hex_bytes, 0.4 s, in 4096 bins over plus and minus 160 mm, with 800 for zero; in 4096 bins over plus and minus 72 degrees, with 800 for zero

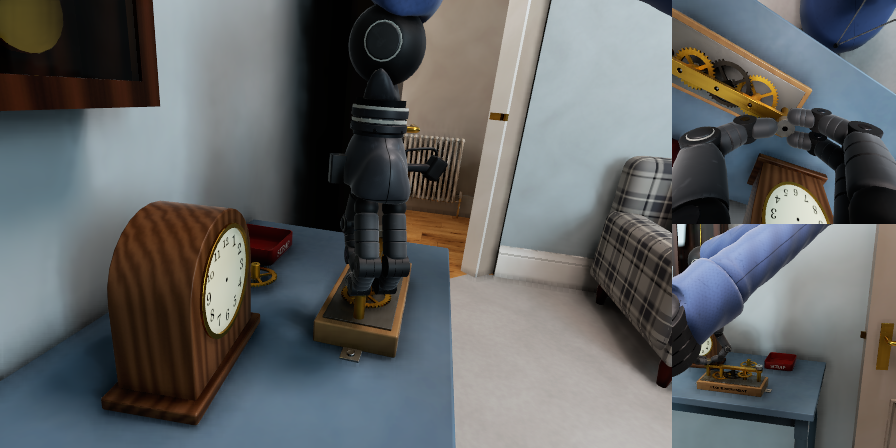R 46 217 437, -1 100 0, 19 1 -98, 10, tips 0 -19 158, 15 13 159, -15 14 160. Base. Camera 299, 2 32 95, 100 -7 0

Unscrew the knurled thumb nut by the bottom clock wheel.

7ED8047FF80580134FFFF800800800800800800800800800800800800
